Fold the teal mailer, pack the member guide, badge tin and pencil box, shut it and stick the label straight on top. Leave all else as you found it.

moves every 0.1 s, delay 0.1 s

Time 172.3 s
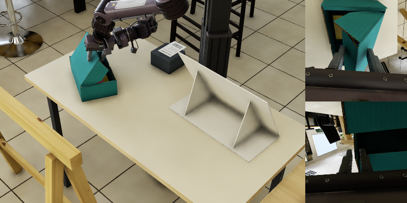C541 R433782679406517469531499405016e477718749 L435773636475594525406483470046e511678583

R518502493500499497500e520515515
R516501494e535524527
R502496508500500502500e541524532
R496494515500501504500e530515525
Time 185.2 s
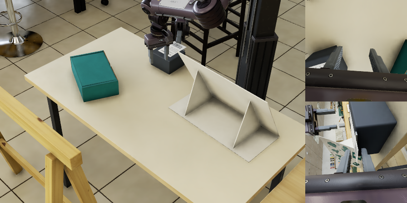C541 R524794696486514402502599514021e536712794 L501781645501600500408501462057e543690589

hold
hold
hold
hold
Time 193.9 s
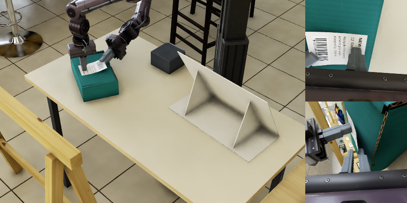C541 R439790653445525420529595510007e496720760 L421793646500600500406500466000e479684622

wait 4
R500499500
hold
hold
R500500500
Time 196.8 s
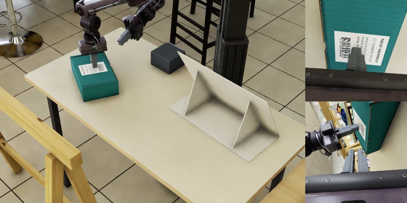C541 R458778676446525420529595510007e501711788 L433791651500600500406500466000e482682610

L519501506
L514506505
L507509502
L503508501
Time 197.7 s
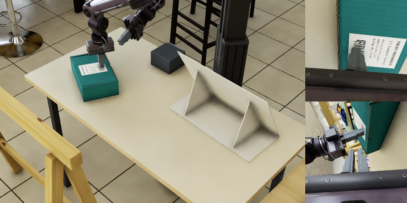C541 R458778676446525420529595510007e501711788 L439794653499600500406499466000e483684608

R501499500500500500540 L502493500
R501499500500500500540 L502480499500500500540
R501499500500500500540 L501465495500500500540
R501499500500500501540 L503455490500500500540
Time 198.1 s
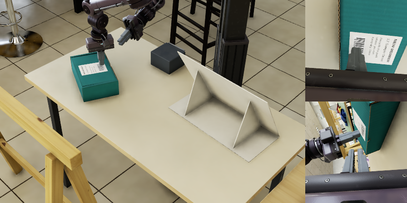C541 R458778676446525420529595510007e501711788 L439788652500600500406500466000e484682607

R502499500501500501540 L503448483500500500540
R502500500501500500536 L504448479500500500540e507471477
L503459482500500500540
L503473487500500499528
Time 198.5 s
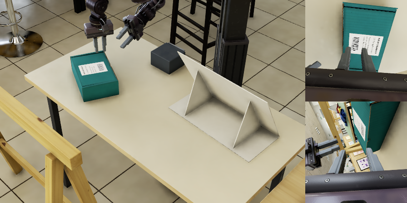C541 R458778676445526420529595511047e501711788 L440765644499600500406499466036e487669594

L502486494
R500499500
hold
hold
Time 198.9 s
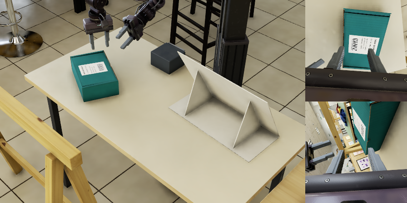C541 R458778676445526420529595511051e501711788 L440761642500600500406500466050e488667592

hold
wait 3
R502500501
hold
L501499500
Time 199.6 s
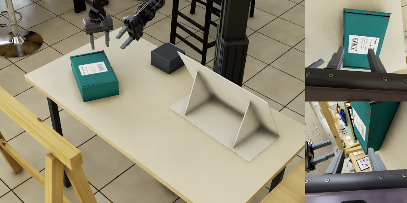C541 R458779676445526420529595511051e501711788 L440762642500600500406500466050e488667592

hold
hold
hold
hold
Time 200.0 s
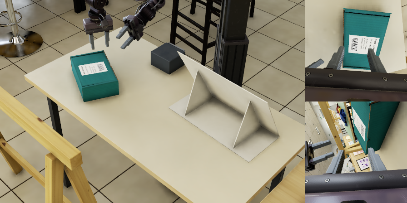C541 R458779676445526420529595511051e501711788 L440761642500600500406500466050e488667592

hold
hold
hold
hold
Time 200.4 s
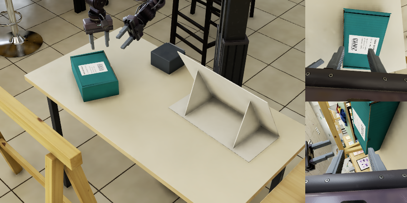C541 R458779676445526420529595511051e501711788 L440761642500600500406500466050e488667592

done
